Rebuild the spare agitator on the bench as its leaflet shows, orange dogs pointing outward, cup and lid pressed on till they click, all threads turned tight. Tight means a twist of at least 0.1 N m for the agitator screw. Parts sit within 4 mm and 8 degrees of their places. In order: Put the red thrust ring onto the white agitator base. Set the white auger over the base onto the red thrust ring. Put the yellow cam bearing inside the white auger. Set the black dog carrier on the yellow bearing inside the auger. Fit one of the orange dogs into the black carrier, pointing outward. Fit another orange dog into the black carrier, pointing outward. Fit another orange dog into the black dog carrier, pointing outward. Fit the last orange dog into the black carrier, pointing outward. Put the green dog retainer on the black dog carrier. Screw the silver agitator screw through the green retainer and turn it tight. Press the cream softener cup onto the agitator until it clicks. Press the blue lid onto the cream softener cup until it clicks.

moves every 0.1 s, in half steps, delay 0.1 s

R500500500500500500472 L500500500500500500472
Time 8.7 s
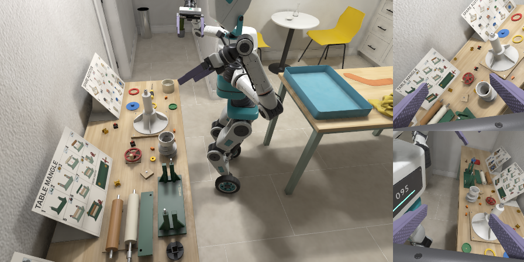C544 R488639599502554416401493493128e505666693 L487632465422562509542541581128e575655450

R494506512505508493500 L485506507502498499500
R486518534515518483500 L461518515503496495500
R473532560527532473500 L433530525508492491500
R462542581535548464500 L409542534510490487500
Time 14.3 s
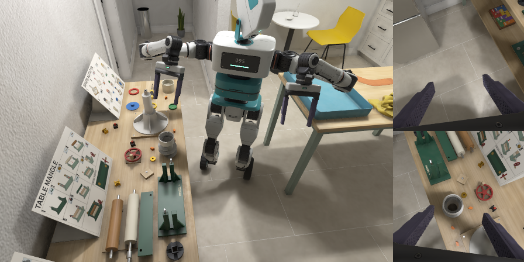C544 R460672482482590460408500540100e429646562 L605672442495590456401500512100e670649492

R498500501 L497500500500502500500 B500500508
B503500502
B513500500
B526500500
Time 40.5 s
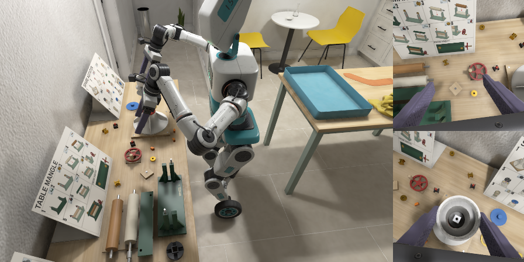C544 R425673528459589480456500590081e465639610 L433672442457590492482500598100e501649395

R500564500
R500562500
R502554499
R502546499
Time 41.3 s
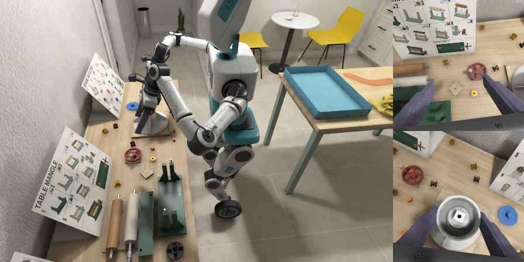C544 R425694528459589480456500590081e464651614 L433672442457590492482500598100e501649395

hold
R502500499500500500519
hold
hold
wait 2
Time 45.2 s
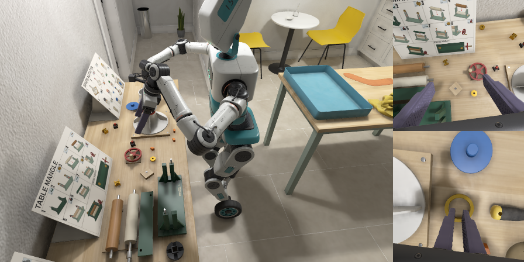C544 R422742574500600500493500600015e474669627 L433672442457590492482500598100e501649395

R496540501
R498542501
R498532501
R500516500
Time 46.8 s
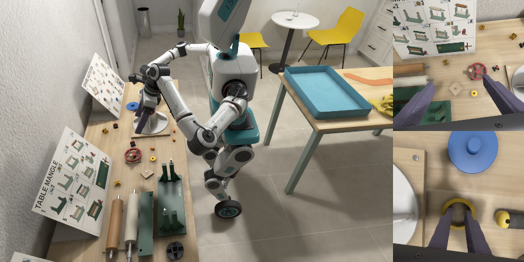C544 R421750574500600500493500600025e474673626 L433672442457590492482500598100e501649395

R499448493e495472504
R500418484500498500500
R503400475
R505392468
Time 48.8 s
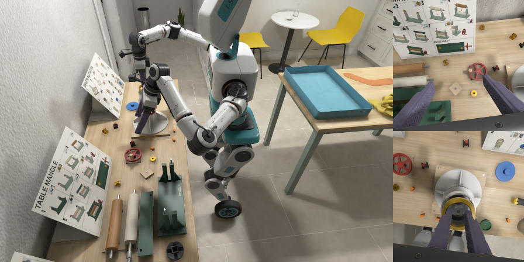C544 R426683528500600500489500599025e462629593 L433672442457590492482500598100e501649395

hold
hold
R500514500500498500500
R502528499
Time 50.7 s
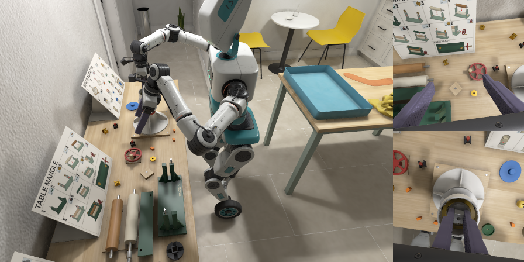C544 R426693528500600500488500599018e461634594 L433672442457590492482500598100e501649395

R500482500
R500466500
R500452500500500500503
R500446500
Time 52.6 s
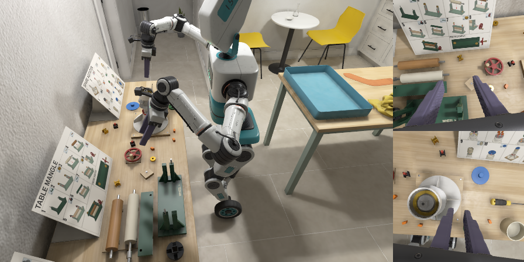C544 R426676553482598501496498600021e472627618 L442674419455589492482500598060e525651386

R500486620500512523500e576514596 L545508390498502501500
R501486617500512523500 L544508388
R502488608499510521500 L544508388500500503500
R499492580500508516500 L545508390e573498511
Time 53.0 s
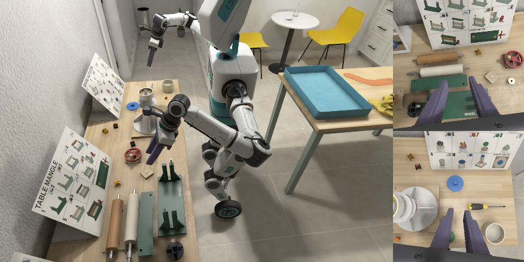C544 R426673580464593503506499600021e488631640 L452675394453588492483500599044e549650385

R500494551500506510500 L545508390497500502500e556500512
R499496524 L544512388497500502500e544502511
L545518390e533502510
L542530392500500503500e527500509
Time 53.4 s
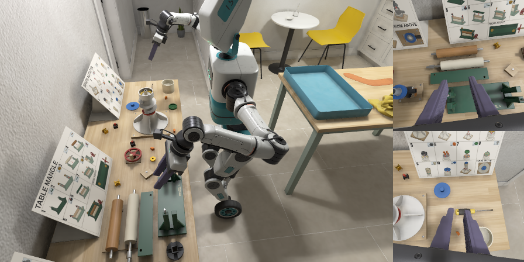C544 R426672593456590504510501600021e498636648 L463677370451587492484500599044e562650387

L540544399498500504500e523504507
L536562410
L530580425498500504500
L520600448
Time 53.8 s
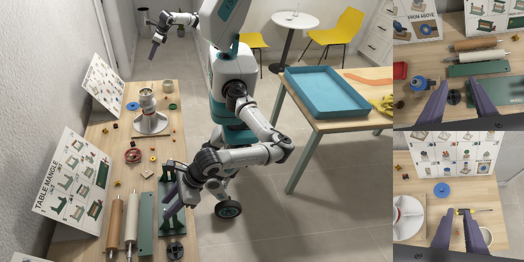C544 R426672593456590504510500600021e498635648 L471687348449586492484499599044e568651389

L510612471497500502500
L504616489497500502500e510514503
Re497504500 L502616499500500503500e503518500
L498614501e492516499
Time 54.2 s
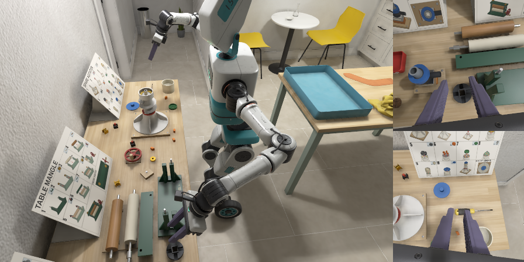C544 R426672593456590504510500600021e497636648 L475711340448585492484500599044e570652390

L498606501498500501500e486512496
L501580502498500501500
R501500502 L501550502
L500524500
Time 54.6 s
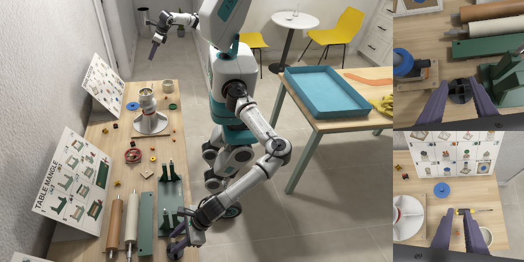C544 R426672593456590504510500600021e497636648 L474734340446584491484500599044e568656389

hold
hold
hold
L500514500500498500500
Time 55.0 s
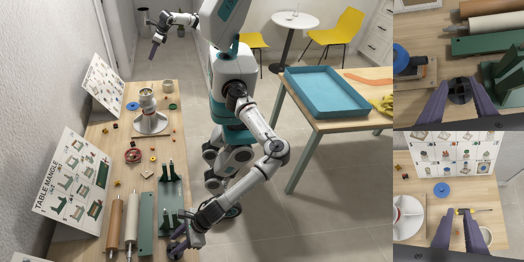C544 R426672593456590504510500600021e497636648 L474737340446584491484500599044e567656389

L500530500500494500500
L502536499
L500532500502498499500
L500526500
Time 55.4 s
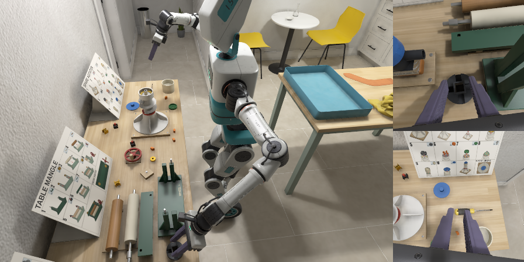C544 R426672593456590504510500600021e497636648 L475744340447584490482500598044e565656388

L499518498500498500500
L500510500
hold
hold
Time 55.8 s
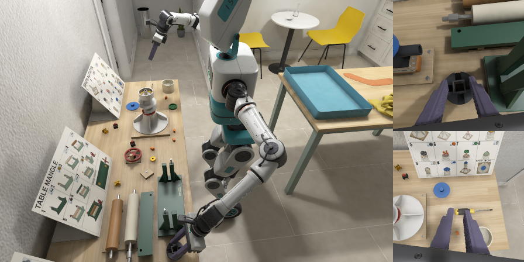C544 R426672593456590504510500600021e497636648 L474746340447584490481500598044e564657388

hold
L500500500500500500460
L500500500500500500460
L500500500500500500460
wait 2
L500500500500500500475
hold
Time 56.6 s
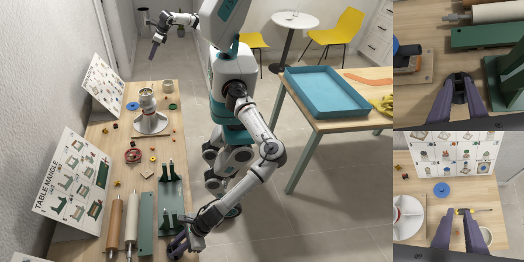C544 R426672593456590504510500600021e497636648 L474746340447584490481500598025e564657388

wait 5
L500472500
L500442500e525494509
L500412500e532492511
Re503494500 L500390500500502500500e527488509
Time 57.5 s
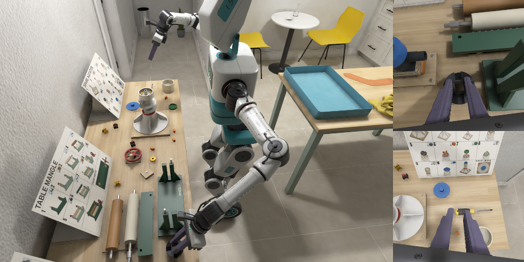C544 R426672593456590504510500600021e497636648 L475738340447584490481500598025e566656389

L500382500e521488507
L498380501
L498382507
L496384514
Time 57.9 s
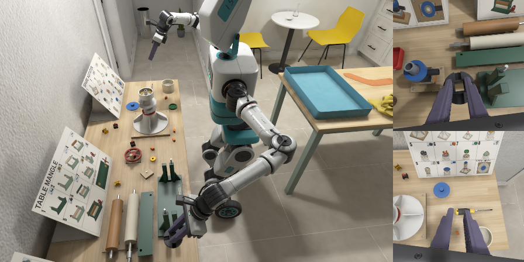C544 R426672593456590504510500600021e498635648 L474711340447584490481500598025e571653390

L489390534500502500500e501492502
L483402559e500498500
L478422581500502500500
L475440597
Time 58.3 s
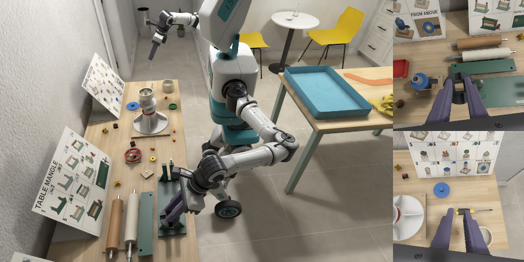C544 R426672593456590504510500600021e498635648 L472688350447584490482500598025e571651391

L471462608501502502500
L470476613
L470486616e485502494
L468494617503502500500e474502490
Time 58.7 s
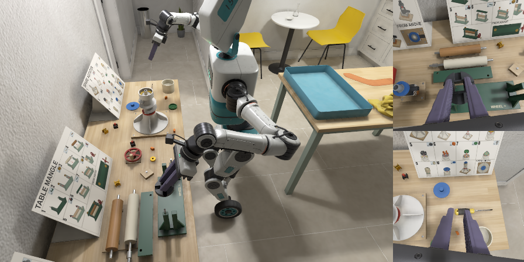C544 R426672593456590504510500600021e498635648 L466680374447584490483501598025e572649391

L468496617503504500500e464498487
L468496617e451502483
L468496617
L470496616
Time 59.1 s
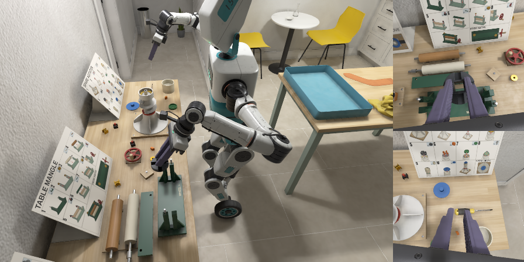C544 R427672593456590504510500600021e498635648 L459679400446584491484500599025e564649388

L470496616
L470496616500502500500
L470496616
L468496617
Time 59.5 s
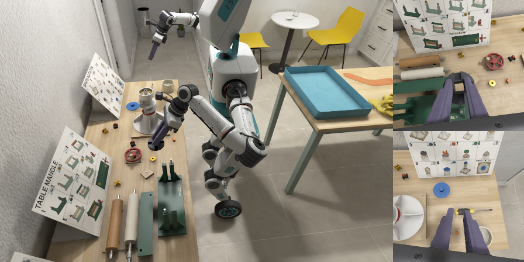C544 R426672593456590504510500600021e498635648 L452678426446584491485501599025e543650384

Re499500498 L468494617503502500500e353502530
L468494617e358494546
L470494616e366484560
L469496619e384458569
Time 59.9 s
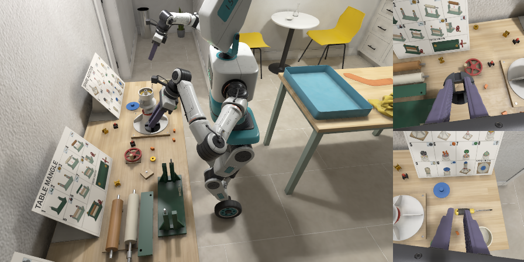C544 R426672593456590504510500600021e498635648 L445677451446584492486500599025e510651391

L469496619500502500500e406432575
L471494618e423426579
L471496618e429440587
L471496618e432460595
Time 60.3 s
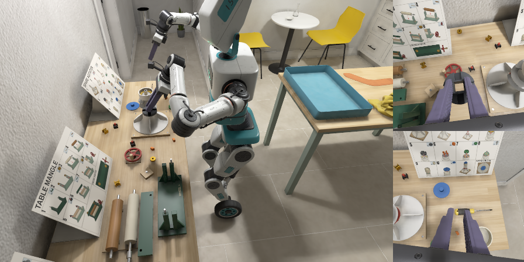C544 R427672593456590504510500600021e498635648 L437676481447584492486501599025e483635413

L469496619503504500500e440472601
L469496619e456462602
L471496618e466462606
L471496618
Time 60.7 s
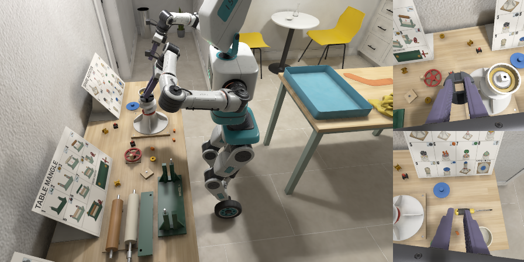C544 R426672593456590504510500600021e498635648 L431675503447584492487500599025e474629431

L470500613
L473506601
L484518566501504502500
L491526530
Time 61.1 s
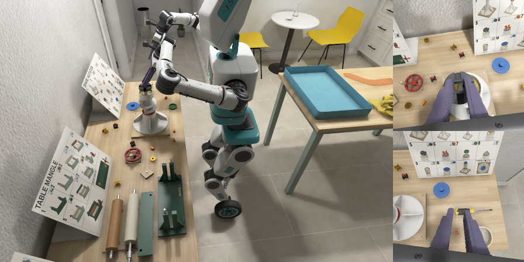C544 R426672593456590504510500600021e498636648 L426676526447584492487501599025e468626455

L496518508503502500500
L498506501
hold
hold
L499508498
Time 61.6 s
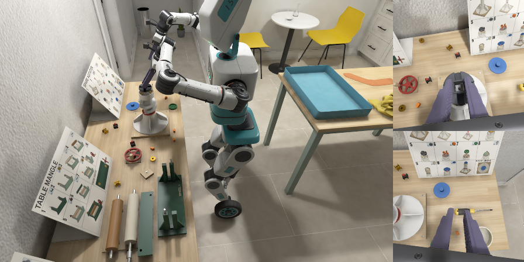C544 R426672593456590504510500600021e498636648 L425679528446584494488500599025e467628458

L499514498
L500514497
L502512499
L500512500
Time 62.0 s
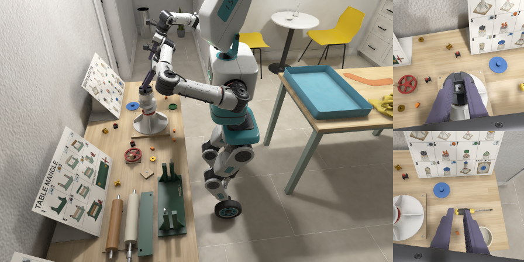C544 R426672593456590504510500600021e498636648 L425681528446584494488500599025e467629457

L498514501
L500516500
L500518500
L500518500
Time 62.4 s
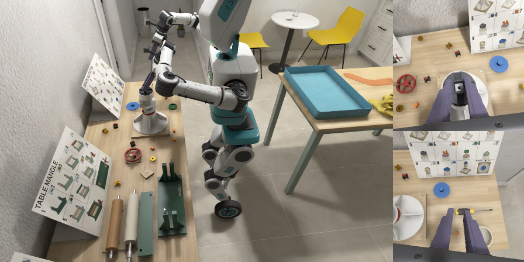C544 R426672593456590504510500600021e498636648 L425684528446584494488500599025e467631457

L500516500
L500508500
L500502500
hold
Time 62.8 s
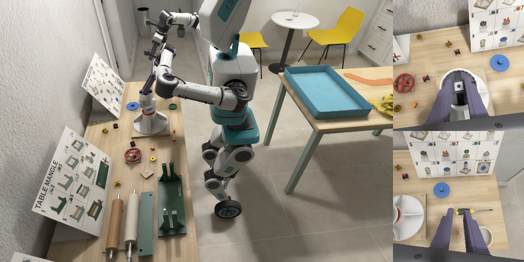C544 R427672593456590504510500600021e498636648 L425687528446584494488500599025e466632457

hold
L500502500500498497510
L500502500500498500508
L500502500500500500500
hold
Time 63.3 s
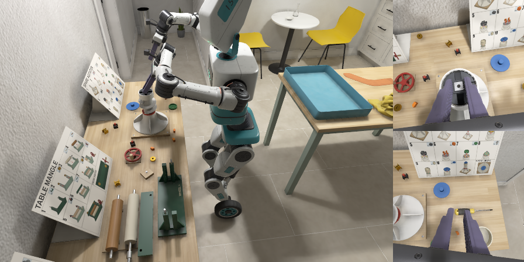C544 R427672593456590504510500600021e498636648 L425687528446584494487500599025e466632457

hold
hold
L500488500
L500470500
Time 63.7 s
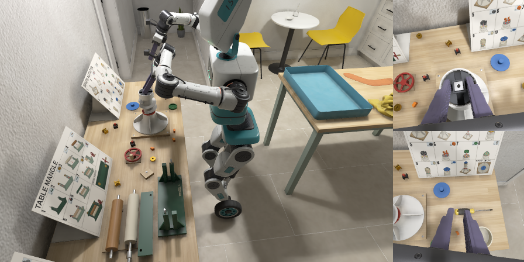C544 R426672593456590504510500600021e498636648 L425688528447584494488500599033e466633457

L500460500
L500464500
L500474500
hold
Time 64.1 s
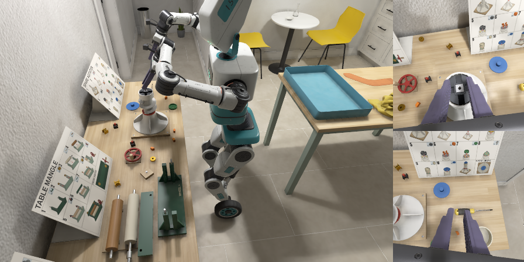C544 R426672593456590504510500600021e498636648 L425679528447584494488499599033e467629458

hold
hold
L504502473499506498505
L511502443499512496500
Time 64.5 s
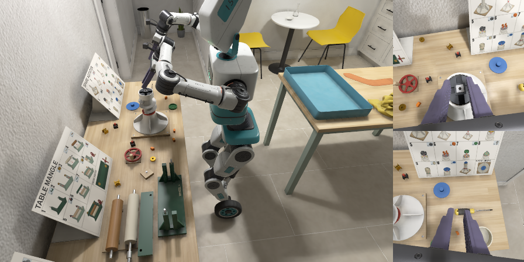C544 R426672593456590504510500600021e498636648 L425679527447584494488500599033e467629458

L514506412498518494500
L518514394497522492500
L520528387498526491500
L520542390498528491500e553538371
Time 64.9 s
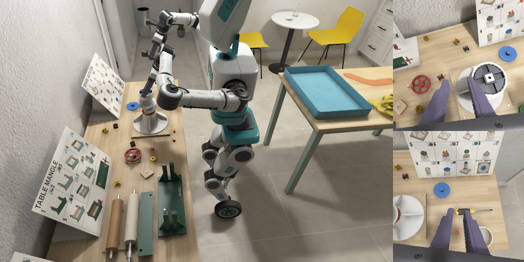C544 R426672593456590504510500600021e498636648 L428681507450587501503501600038e471631437

L519560401498528491500e560544386
L516580414497528492500
L512596432498528494500
L509608450499526496500
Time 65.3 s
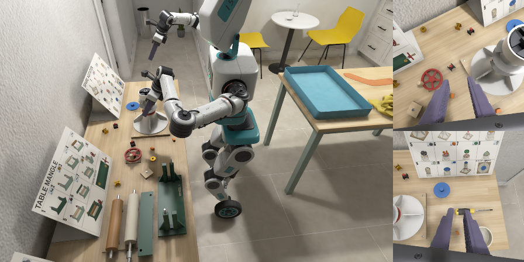C544 R426672593456590504510500600021e498636648 L432697486456589510526502597038e484642411

L507616464499524496500
L508616471500522497500e536548471
L506614475500520497500e533540474
L504606479502518499500e523538487
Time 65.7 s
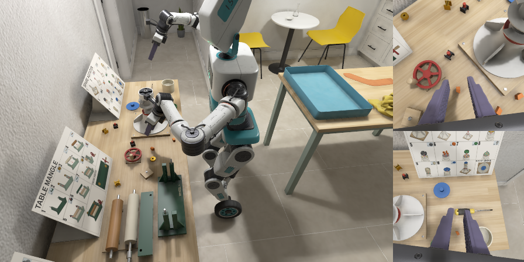C544 R426672593456590504510500600021e498636648 L434722478461590518543501590038e493655400

L504580486502512499500
L502550493500506500500
L502524499
hold
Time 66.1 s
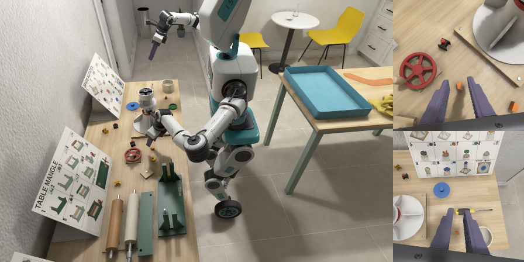C544 R426672593456590504510500600021e498636648 L435738476463591521550500586038e497661398

L500500500
hold
L500504500
L497522500500504500500
L497540500502508499500
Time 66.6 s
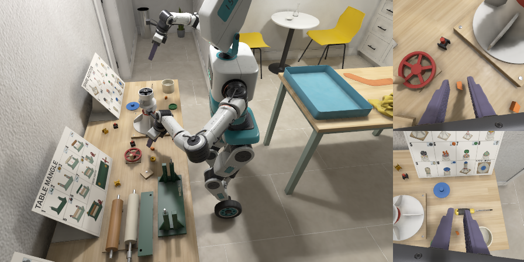C544 R426672593456590504510500600021e498635648 L435739476463591521550500586038e497662398

L500540500502506499500
L500530500
L500518500
hold
